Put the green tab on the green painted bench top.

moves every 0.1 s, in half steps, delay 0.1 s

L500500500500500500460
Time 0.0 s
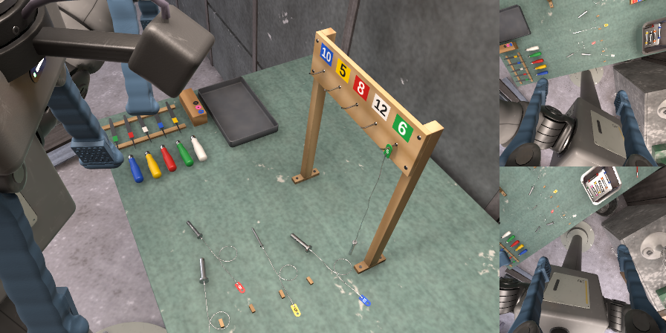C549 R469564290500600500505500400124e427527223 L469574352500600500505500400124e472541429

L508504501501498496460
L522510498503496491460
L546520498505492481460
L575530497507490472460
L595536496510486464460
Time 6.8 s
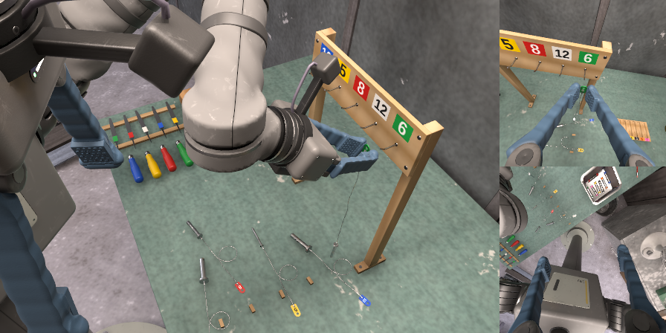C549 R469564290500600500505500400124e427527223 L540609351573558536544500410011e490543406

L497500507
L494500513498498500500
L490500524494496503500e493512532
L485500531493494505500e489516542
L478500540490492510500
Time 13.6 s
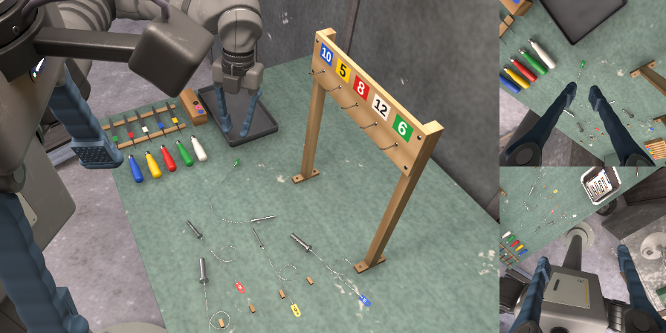C549 R469564290500600500505500400124e427527223 L490666420495599485595500468024e418608465

hold
hold
hold
hold
hold
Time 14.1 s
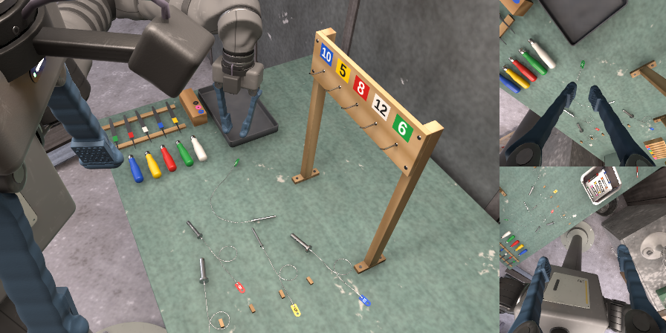C549 R469564290500600500505500400124e427527223 L490666420495599485595500468024e418608465

hold
hold
hold
hold
hold
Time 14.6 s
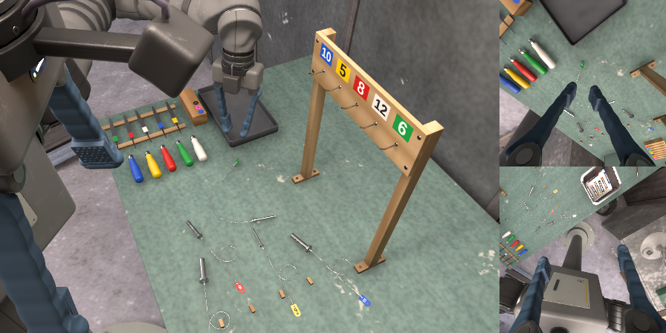C549 R469564290500600500505500400124e427527223 L490666420495599485595500468024e418608465

hold
hold
hold
hold
hold
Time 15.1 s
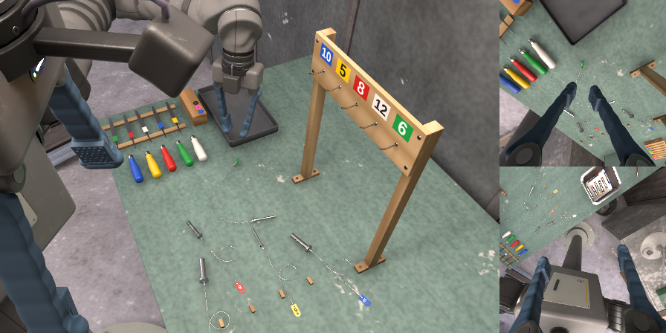C549 R469564290500600500505500400124e427527223 L490666420495599485595500468024e418608465

hold
hold
hold
hold
hold
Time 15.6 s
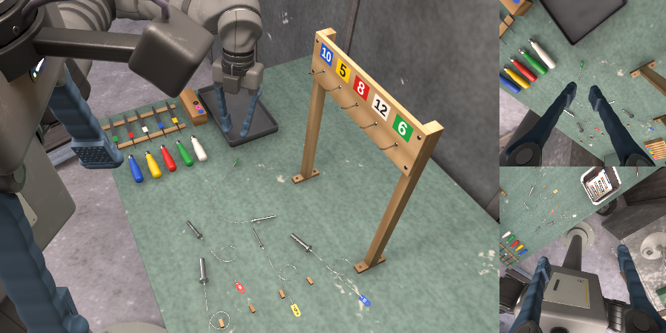C549 R469564290500600500505500400124e427527223 L490666420495599485595500468024e418608465

hold
hold
hold
hold
hold
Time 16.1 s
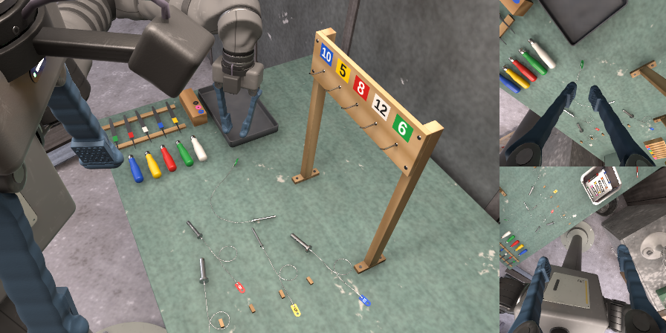C549 R469564290500600500505500400124e427527223 L490666420495599485595500468024e418608465

hold
hold
hold
hold
hold
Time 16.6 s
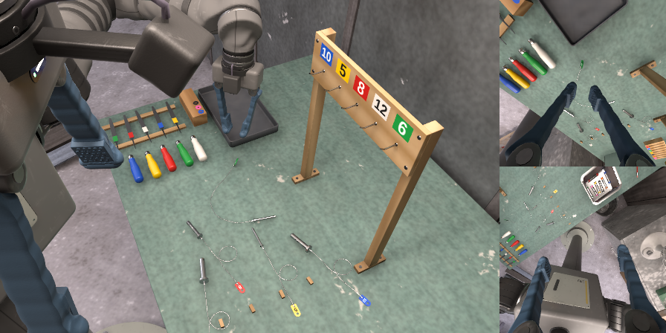C549 R469564290500600500505500400124e427527223 L490666420495599485595500468024e418608465

hold
hold
hold
hold
hold
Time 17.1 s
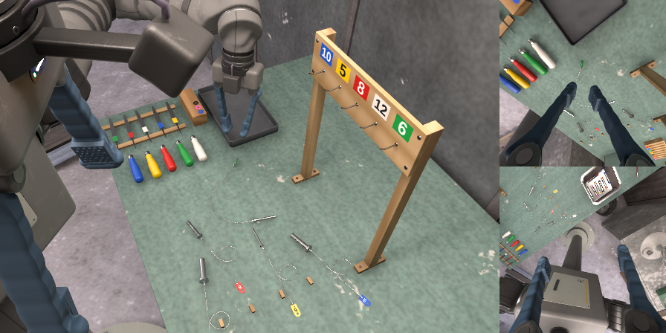C549 R469564290500600500505500400124e427527223 L490666420495599485595500468024e418608465

hold
hold
hold
hold
hold
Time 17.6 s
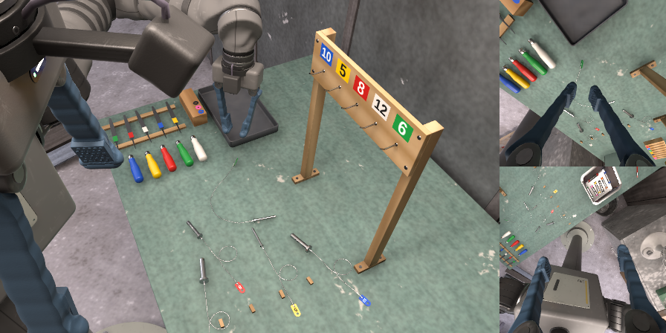C549 R469564290500600500505500400124e427527223 L490666420495599485595500468024e418608465

hold
hold
hold
hold
hold
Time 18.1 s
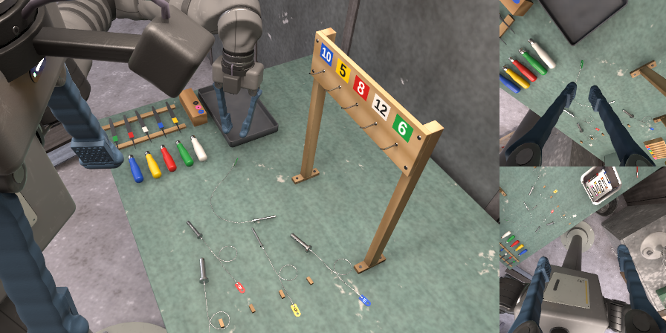C549 R469564290500600500505500400124e427527223 L490666420495599485595500468024e418608465

done
